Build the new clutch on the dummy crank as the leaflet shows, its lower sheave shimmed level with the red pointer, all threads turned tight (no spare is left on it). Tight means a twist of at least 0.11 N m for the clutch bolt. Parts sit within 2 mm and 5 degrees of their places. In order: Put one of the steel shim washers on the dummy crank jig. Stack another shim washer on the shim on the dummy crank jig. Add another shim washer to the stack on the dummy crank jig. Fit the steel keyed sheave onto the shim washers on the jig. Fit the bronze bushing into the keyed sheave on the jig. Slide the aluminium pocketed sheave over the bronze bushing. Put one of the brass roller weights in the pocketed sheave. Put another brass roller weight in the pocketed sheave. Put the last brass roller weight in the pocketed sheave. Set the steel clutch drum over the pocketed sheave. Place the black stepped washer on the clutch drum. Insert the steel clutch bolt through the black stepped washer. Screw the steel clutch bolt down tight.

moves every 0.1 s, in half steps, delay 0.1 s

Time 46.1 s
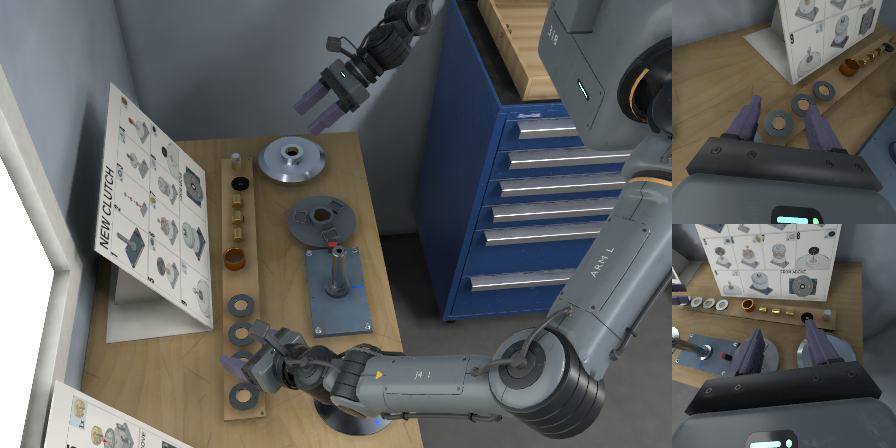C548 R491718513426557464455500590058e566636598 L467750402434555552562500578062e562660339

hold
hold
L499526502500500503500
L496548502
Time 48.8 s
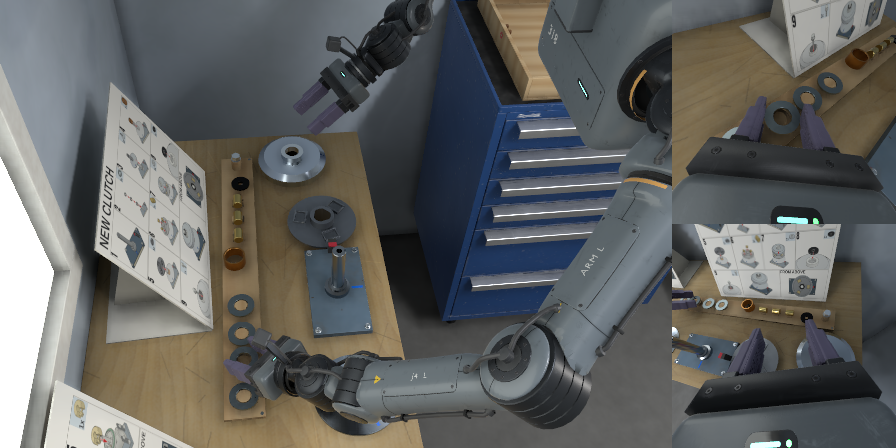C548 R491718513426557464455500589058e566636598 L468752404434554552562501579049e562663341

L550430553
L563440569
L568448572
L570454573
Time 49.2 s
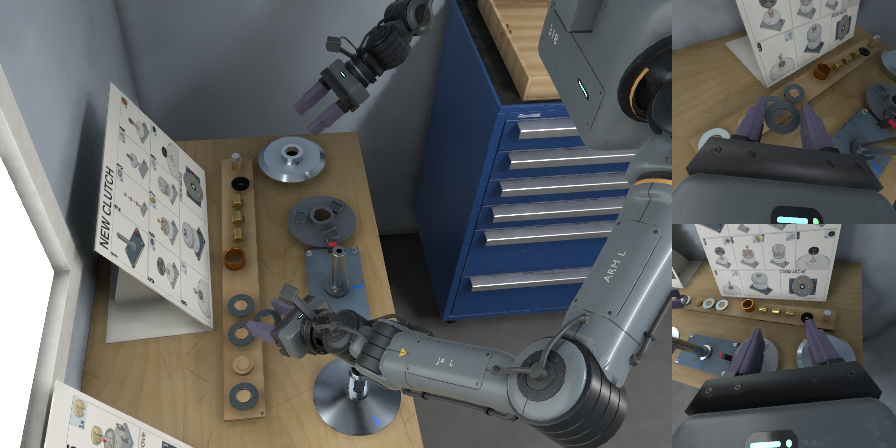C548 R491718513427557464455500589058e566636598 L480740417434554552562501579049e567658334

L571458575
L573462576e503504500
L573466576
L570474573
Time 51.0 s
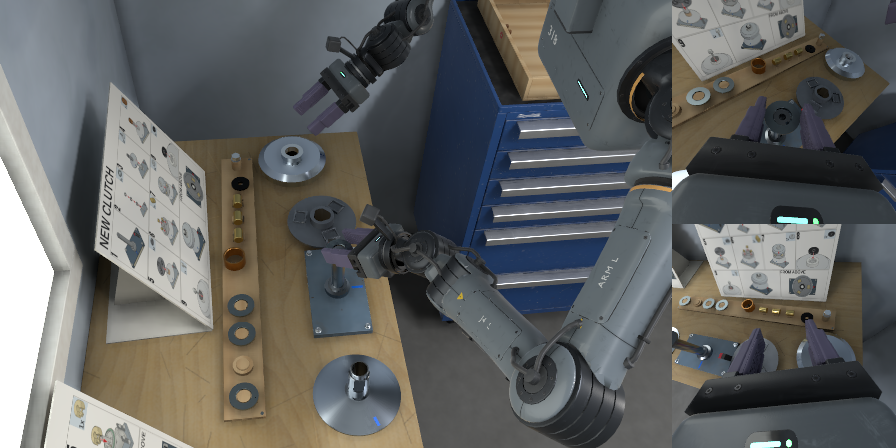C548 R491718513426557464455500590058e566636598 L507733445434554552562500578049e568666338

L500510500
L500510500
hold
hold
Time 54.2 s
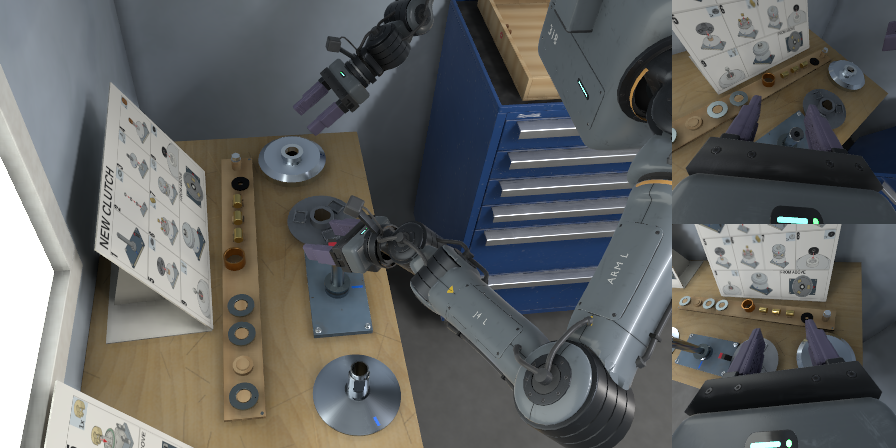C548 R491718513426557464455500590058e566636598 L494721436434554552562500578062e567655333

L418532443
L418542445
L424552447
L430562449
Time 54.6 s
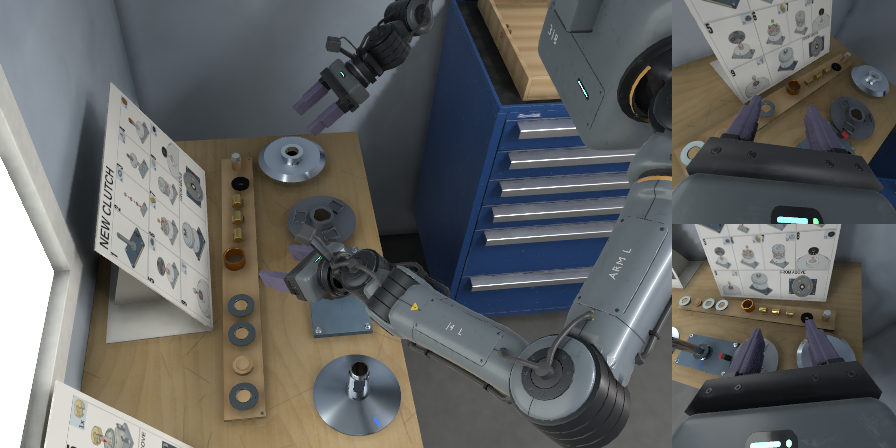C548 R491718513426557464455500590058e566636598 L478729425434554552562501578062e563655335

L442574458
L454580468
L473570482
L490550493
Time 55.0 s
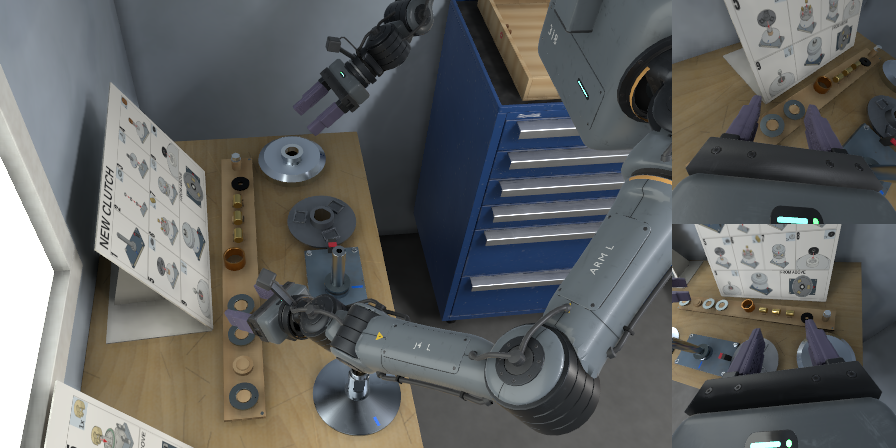C548 R491718513426557464455500590058e566636598 L466746416434554552562500578062e559662343

L500528497
hold
hold
L492526507
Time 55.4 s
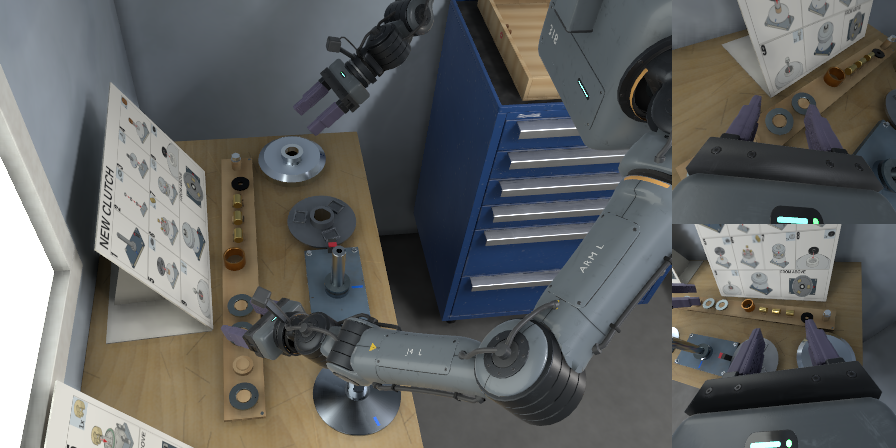C548 R491718513426557464455500590058e566636598 L466750416434554552562501578062e559664344

L487550510
L492550511501500498500
L496536502
L500520497
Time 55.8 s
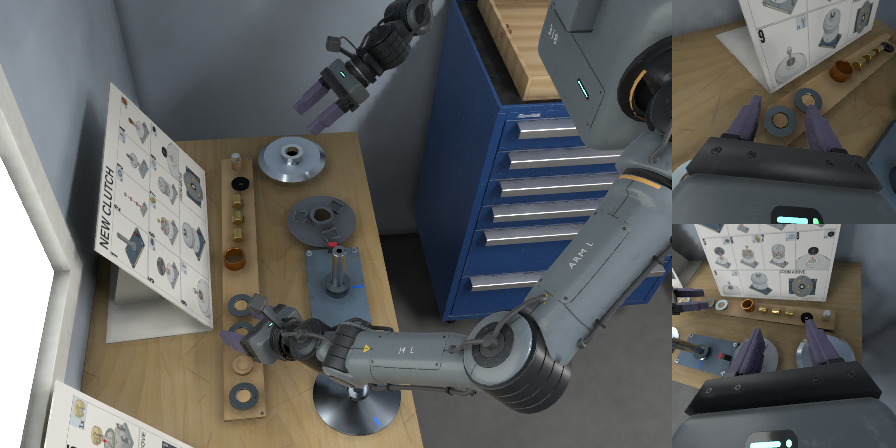C548 R491718513426557464455500590058e566636598 L464759418434554552562500578062e557670352

L501506498
hold
hold
L500500500500500500493
hold
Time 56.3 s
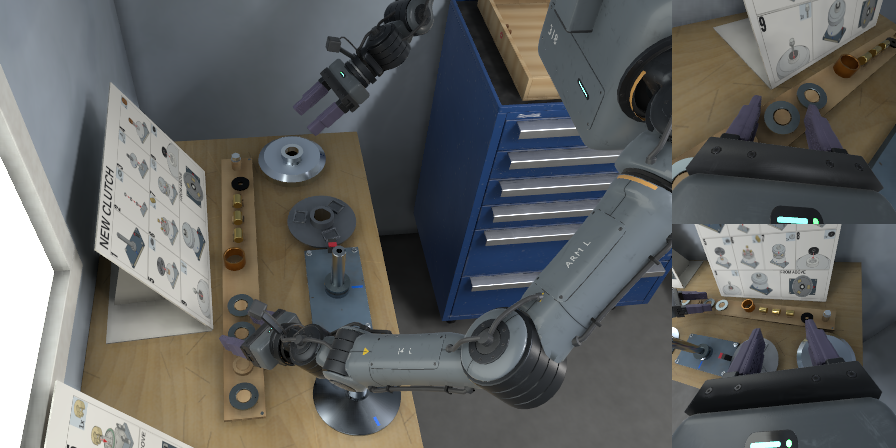C548 R491718513426557464455500590058e566636598 L464760417434554552562500578062e557670352

hold
hold
hold
L500500500500500500493
hold
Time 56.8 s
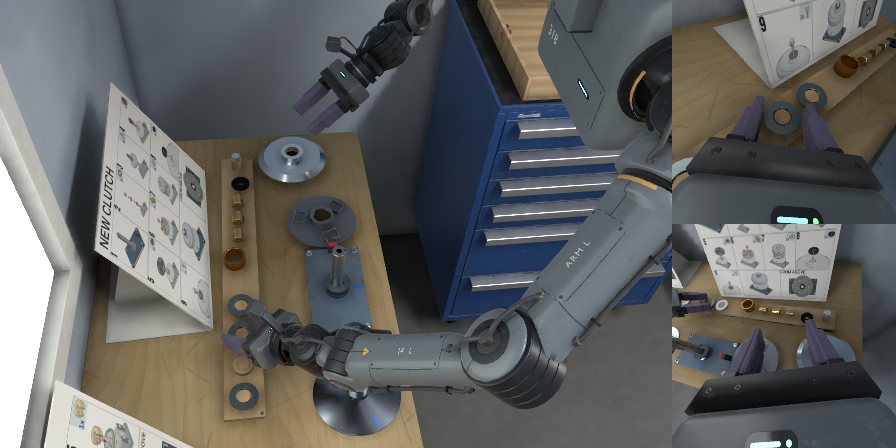C548 R491718513426557464455500590058e566636598 L464760417434554552562500578049e557670352

L500500500500500500493
hold
L500500500500500500493
L500500500500500500504
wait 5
L503474502e496480482
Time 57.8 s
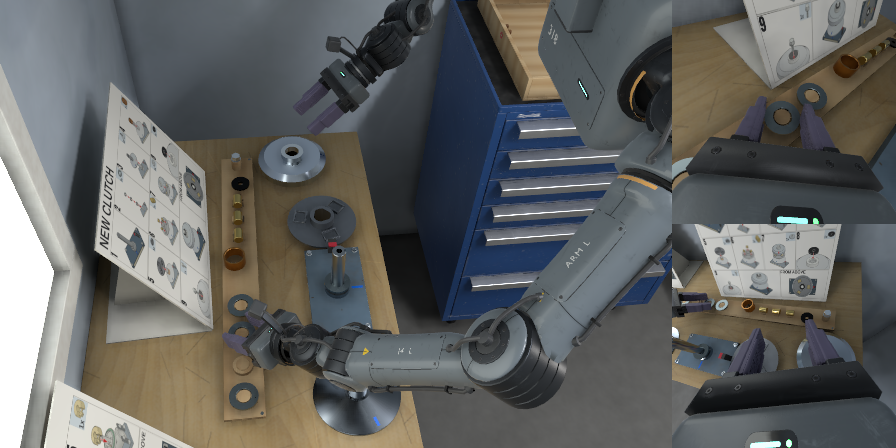C548 R491718513426557464455500590058e566636598 L464760418434554552562500578049e557670352

L510446507
L529430517
L551430532500500500500
L567436544
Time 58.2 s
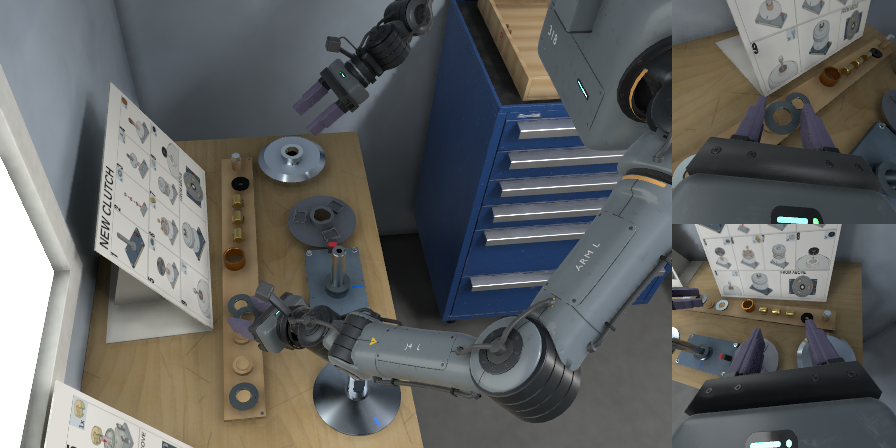C548 R491718513426557464455500589058e566636598 L471747421434555552562500579049e560663343

L572444547
L575452550
L578456552
L578460552
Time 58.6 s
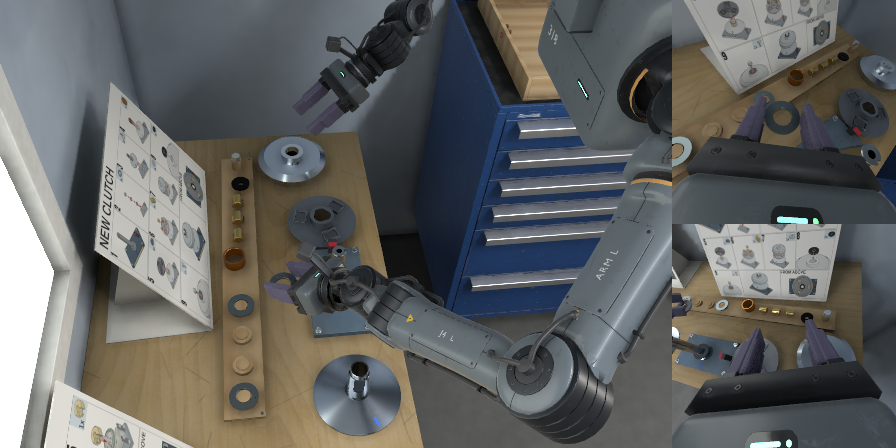C548 R491718513427557464455500589058e566636598 L487735432434555552562500579049e565660337

L580464551
L576474548e510510500
L567484544e505514506
L546500532
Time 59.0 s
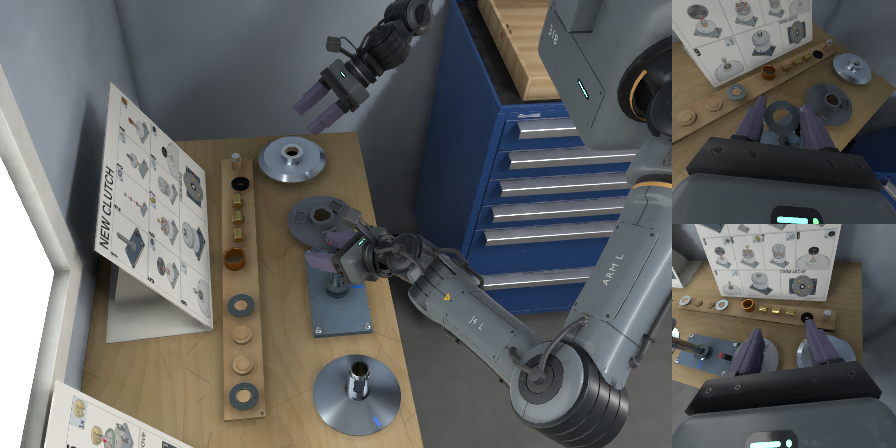C548 R491718513427557464455500590058e566636598 L504729442434555552562500579049e567662337

L527514518
L511512506
hold
hold
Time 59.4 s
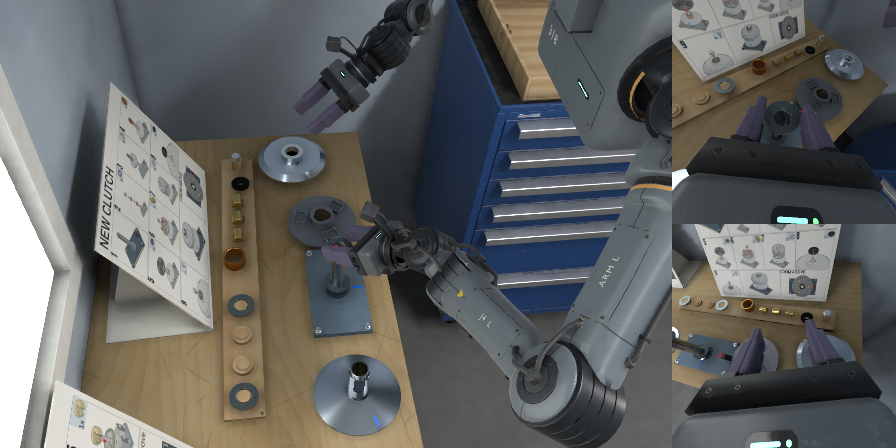C548 R491718513426557464455500590058e566636598 L507731445434554552562500579049e568665338

L499500502
hold
L500502500
hold
L500506500
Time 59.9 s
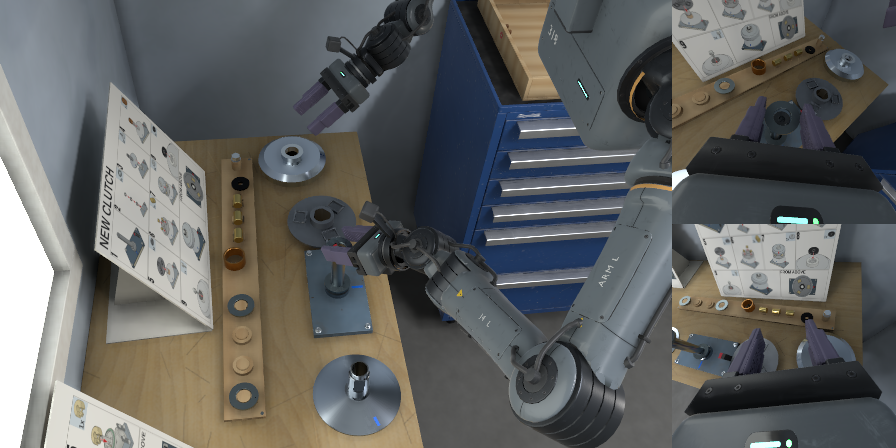C548 R491718513426557464455500590058e566636598 L507732445434554552562500579049e568665338

L500508500
L500510500
L500510500
L500510500
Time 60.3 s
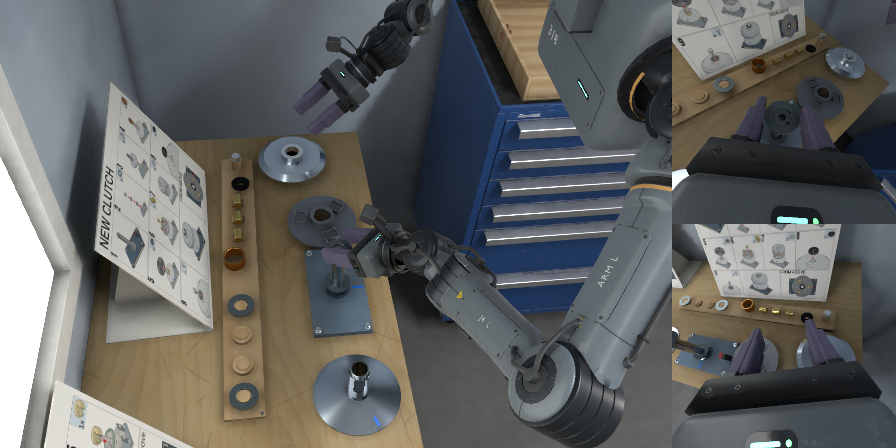C548 R491718513426557464455500590058e566636598 L507733445434554552562500579049e568666339

L500510500
hold
L500502500
hold
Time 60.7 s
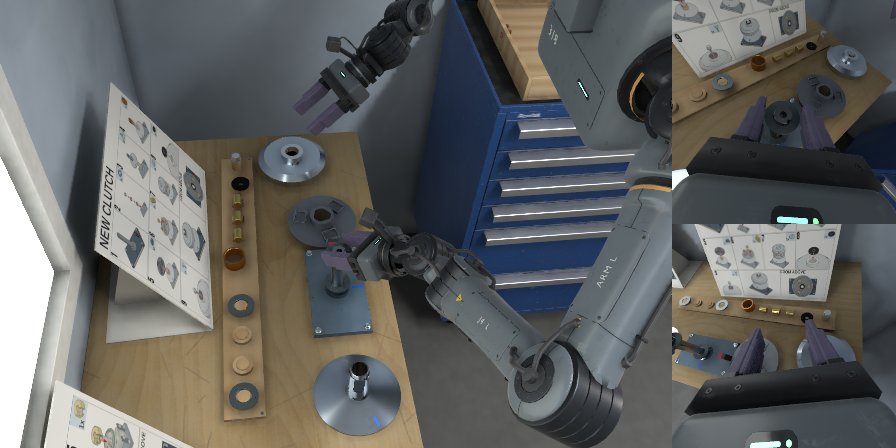C548 R491718513426557464455500590058e566636598 L507735445434554552562500579049e568667339

hold
L500530500
L500560500
L500574500
L500574500
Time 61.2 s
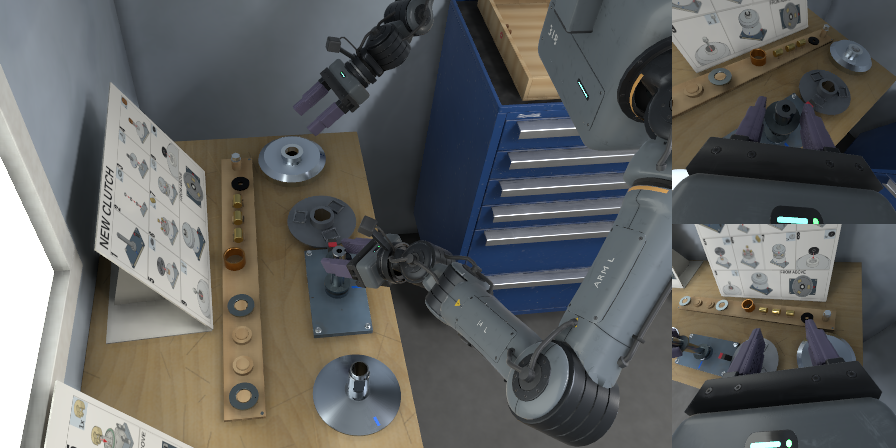C548 R491718513426557464455500590058e566636598 L507744445434554552562500579049e569671343

L500560500
L500540500
L500520500
hold
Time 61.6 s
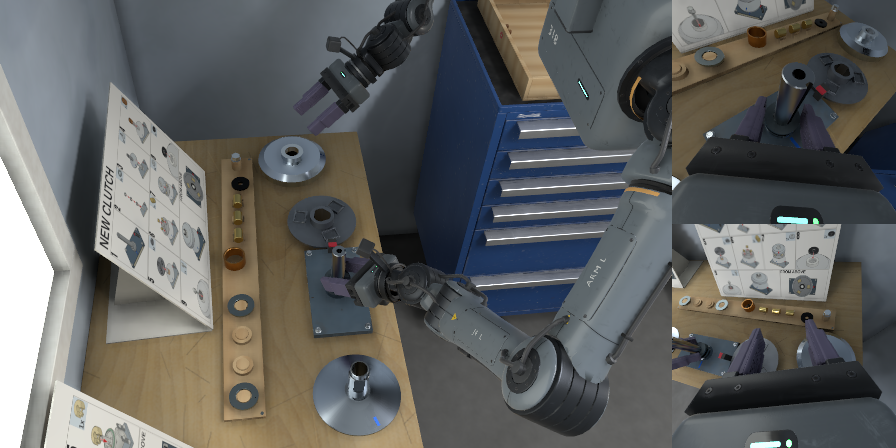C548 R491718513426557464455500590058e566636598 L507755445434554552562500579049e570676347

hold
L500502500500500500513
hold
hold
hold
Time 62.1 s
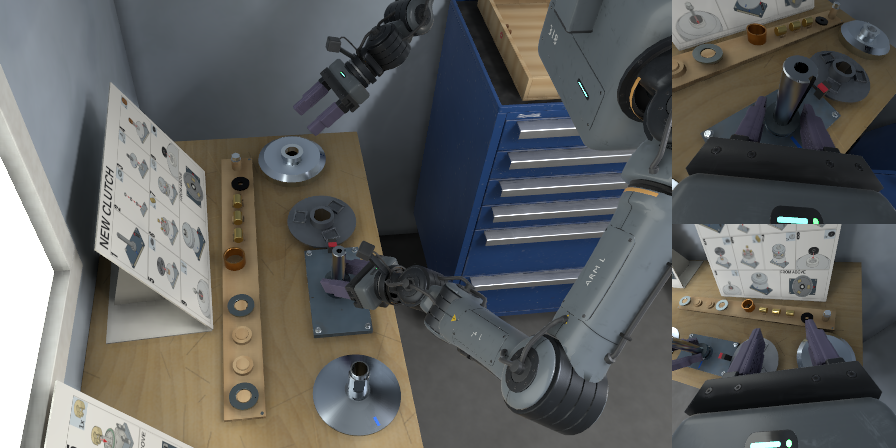C548 R491718513426557464455500590058e566636598 L507756445434554552562500579062e570676347

hold
hold
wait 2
L500470500
L500436500e492470474
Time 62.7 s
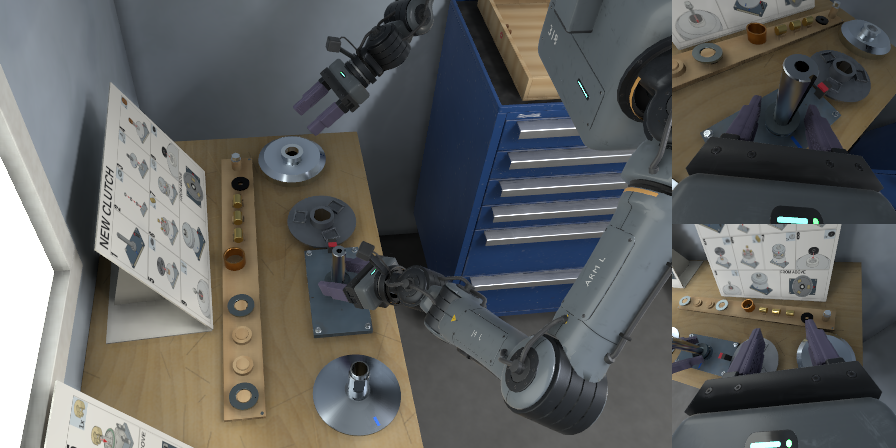C548 R491718513426557464455500590058e566636598 L507753445434554552562500579062e569675346

L497412498e491458466
L497402498e494454462
L488402496
L470412493
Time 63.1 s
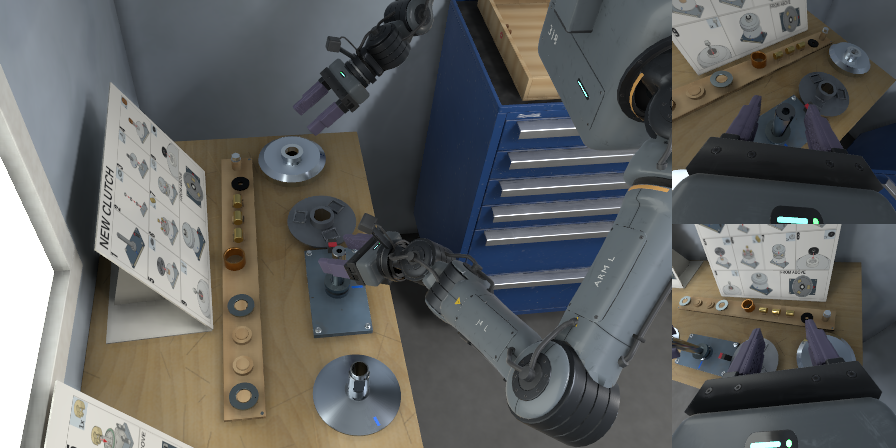C548 R491718513427557464455500589058e566636598 L505730444434554552562500579062e568665338

L447444484
L426480479
L417520474
L414546474
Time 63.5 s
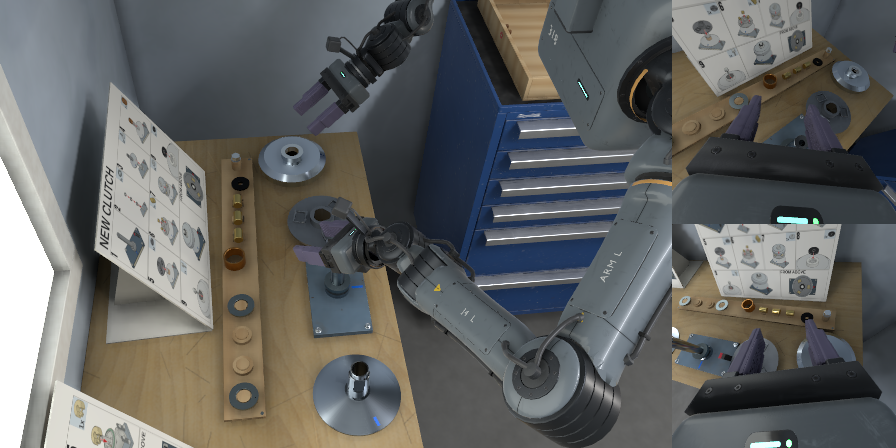C548 R491718513426557464455500590058e566636598 L492727440434554552562500579062e564660337

L417562474
L419566474
L424568475
L425564476
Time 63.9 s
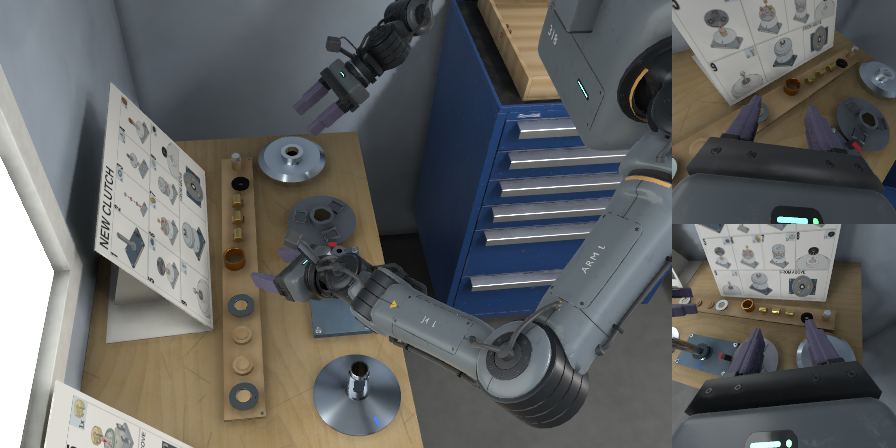C548 R491718513426557464456500590058e566636598 L473742434434554552562500578062e558664346

L441550482
L460534487
L482518491
hold
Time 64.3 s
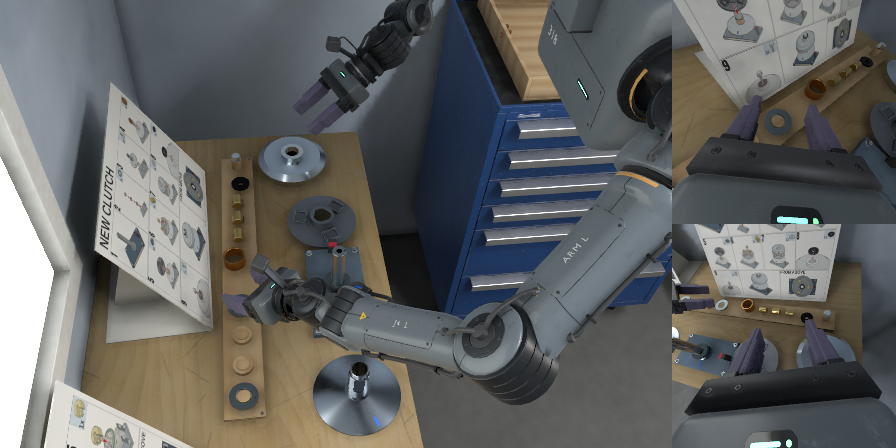C548 R491718513426557464455500590058e566636598 L464750431434554552562500579062e554667352

hold
hold
L494526508
L489550512
L492550511
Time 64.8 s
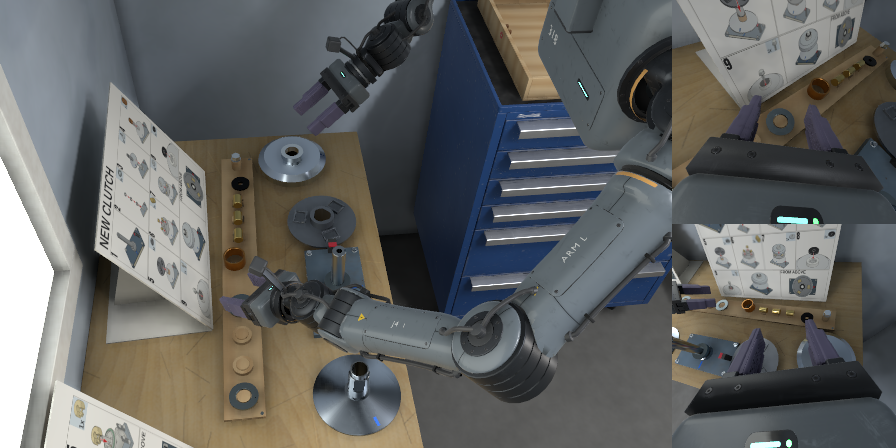C548 R491718513426557464455500590058e566636598 L463754432434554552562500579062e554670357

L496536502
L500520497
L501506498
hold
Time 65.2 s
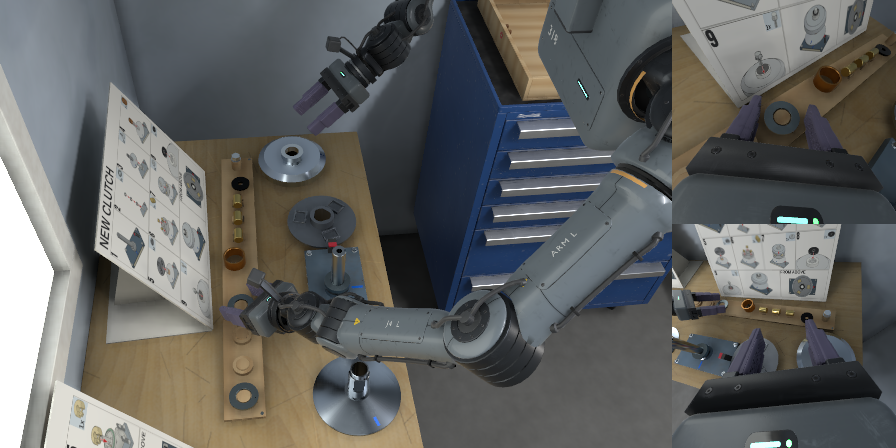C548 R491718513426557464455500590058e566636598 L462760433434554552562500579062e553673361

hold
L500500500500500500493
hold
hold
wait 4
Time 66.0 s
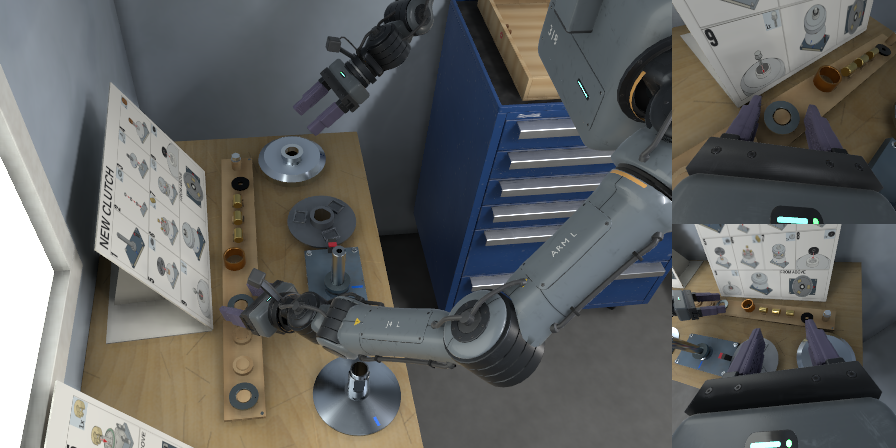C548 R491718513426557464455500590058e566636598 L462760433434554552562500579055e554673361

L500500500500500500493
hold
L500500500500500500493
hold
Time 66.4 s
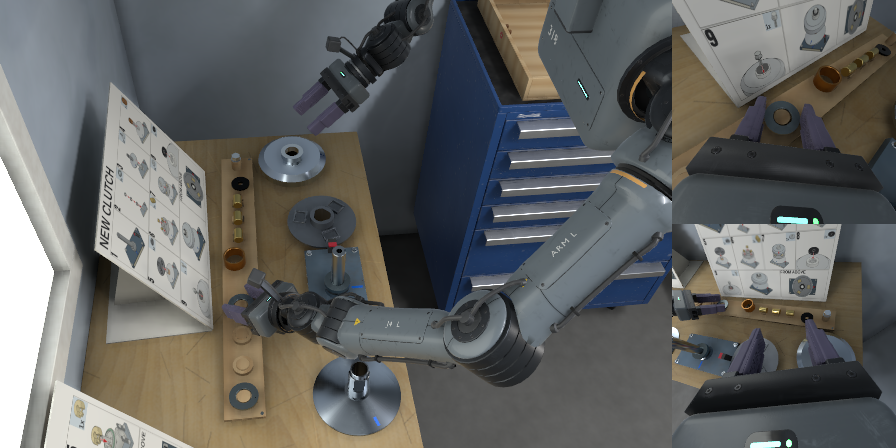C548 R491718513426557464455500590058e566636598 L462760433434554552562500579049e554673361

L500500500500500500493
L500500500500500500504
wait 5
L503476500
L510448503e496468462
L530432507
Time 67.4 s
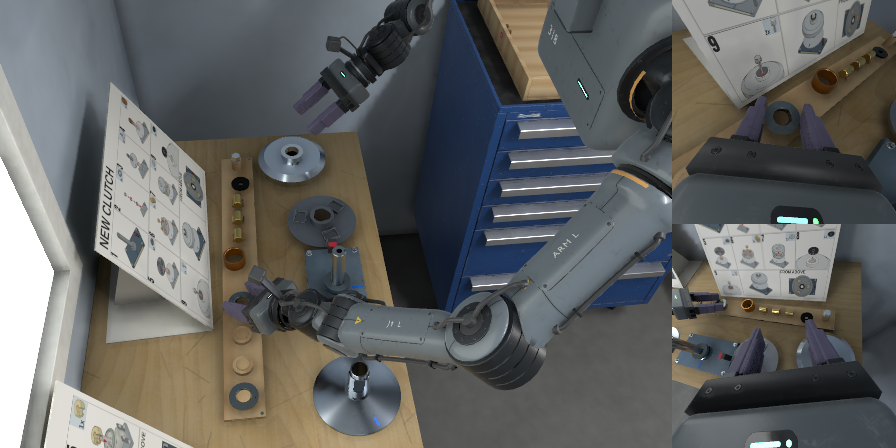C548 R491718513426557464455500590058e566636598 L464753433434554552562500579049e553670357

L550430513
L568436519
L574442521
L579450522
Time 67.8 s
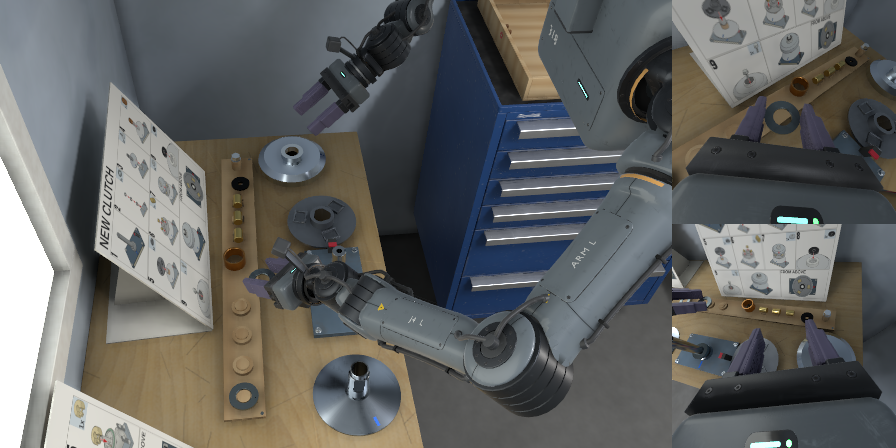C548 R491718513427557464455500589058e566636598 L477740437434554552562500579049e558664345

L583456523
L585460524
L585464524
L580474523
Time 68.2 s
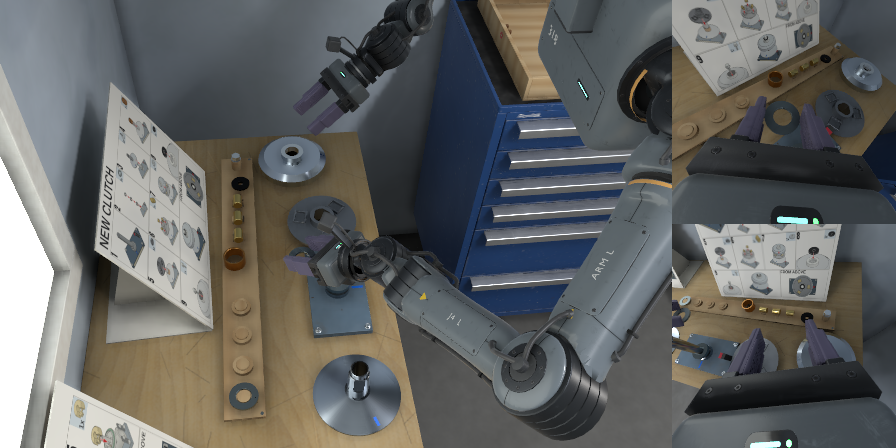C548 R491718513427557464455500589058e566636598 L496731442434554552562500579049e565663338

L571484519
L549500515
L527514508e504510505
hold
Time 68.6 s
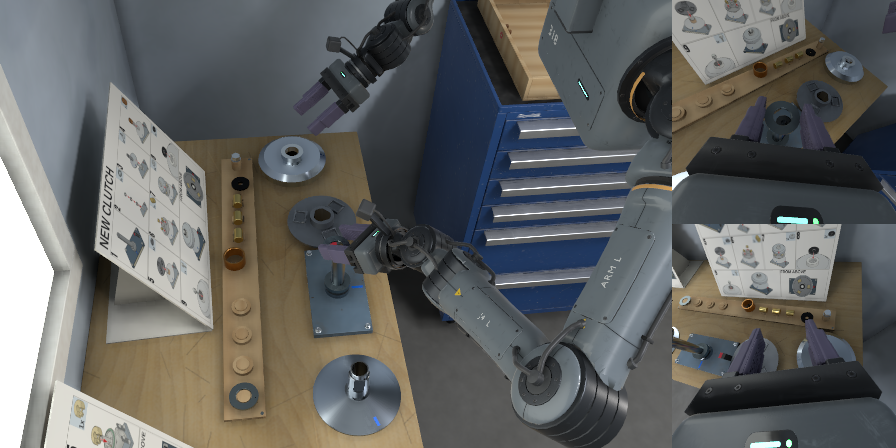C548 R491718513426557464455500590058e566636598 L507731445434554552562500579049e568665338

L500504500
hold
hold
L502500501
L502502501
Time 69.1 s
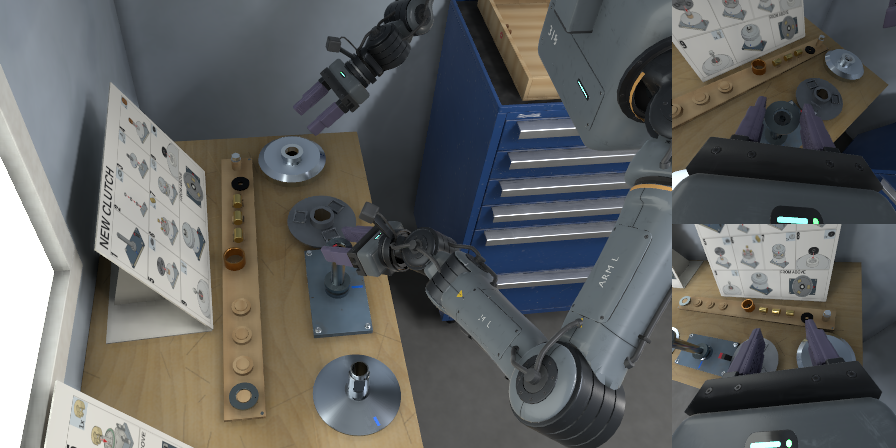C548 R491718513426557464455500590058e566636598 L507731445434554552562500579049e568665338

L500506500
L500508500
L500510500
L500510500
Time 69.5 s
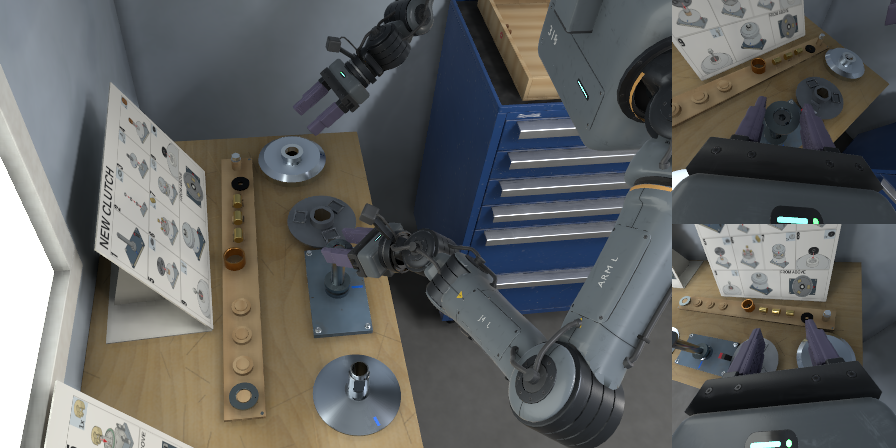C548 R491718513426557464455500590058e566636598 L507733445434554552562500579049e568666338

L500510500
L500510500
hold
hold
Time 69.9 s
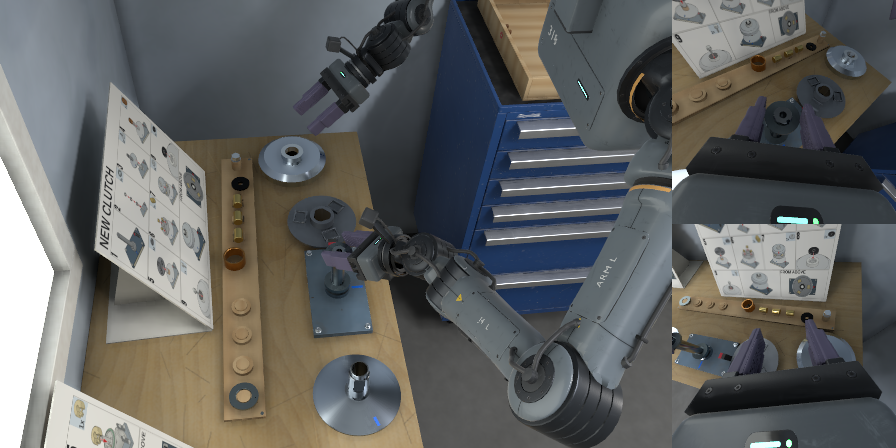C548 R491718513426557464455500590058e566636598 L507735445434554552562500578049e568667339

hold
L500528500
L500556500
L502572501
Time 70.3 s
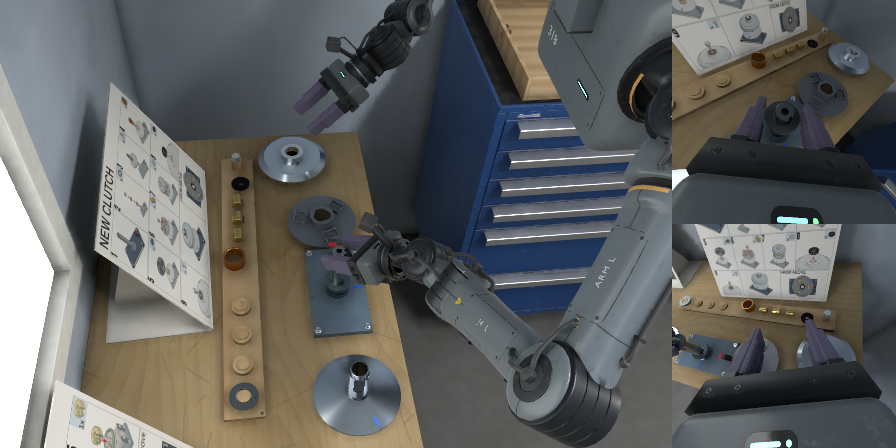C548 R491718513426557464455500590058e566636598 L507741445434554552562500578049e569669341

L500574500
L500558500
L500536500
L500518500
